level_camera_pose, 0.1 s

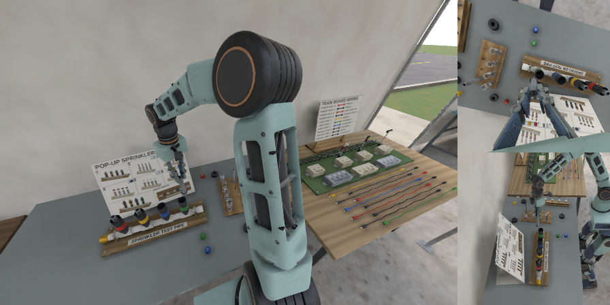R -204 472 436, 0 100 1, -65 0 -76, 18. Base. Camera 755, 0 62 78, 100 0 0
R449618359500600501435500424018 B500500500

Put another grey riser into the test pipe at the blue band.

R438616352499600501435500424012
